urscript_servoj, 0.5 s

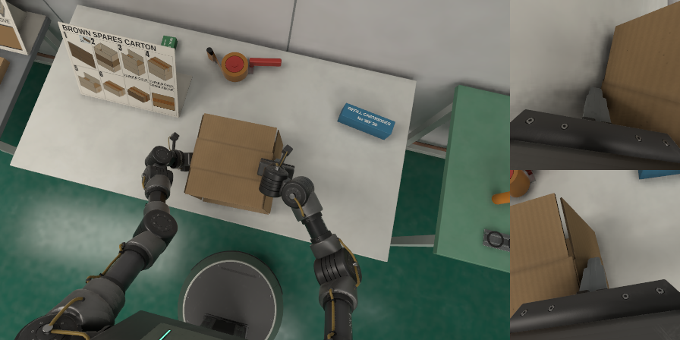R joints 40 6 -49 74 -41 -72 -92, 629 -57 151, 50 0 -87, 0 -100 0, 0. L joints 37 -9 68 41 -18 -73 150, 610 211 17, 35 -65 -67, 0 -72 70, 0. Torso joints 914. Base. Camera 345 -49 1271, 21 5 -98, 24 -97 0
servoj([0.7043, 0.1128, -0.8484, 1.2889, -0.7240, -1.2511, -1.6114]) # right
rq_move(255) # right
servoj([0.6371, -0.1549, 1.1831, 0.7190, -0.3078, -1.2715, 2.6217]) # left
rq_move(255) # left
set_torso([0.914])
set_base([0.000, 0.000, 0.0000])

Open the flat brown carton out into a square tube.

servoj([0.6844, 0.1760, -0.8546, 1.3034, -0.6985, -1.1979, -1.6358]) # right
servoj([0.6389, -0.1462, 1.1889, 0.7106, -0.3086, -1.2737, 2.6176]) # left
